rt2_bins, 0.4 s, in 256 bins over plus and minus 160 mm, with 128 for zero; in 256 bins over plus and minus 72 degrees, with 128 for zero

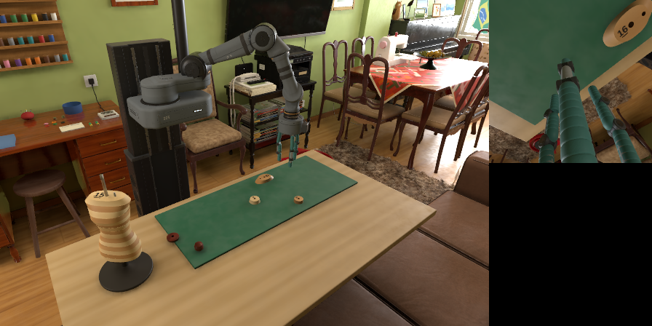R 351 427 861, 0 0 -100, 2 -100 0, 63. Base. Camera 1223 -433 1526, -71 51 -49, 58 81 -1

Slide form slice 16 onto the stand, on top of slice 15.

0 128 128 128 128 128 128 130 129 54 128
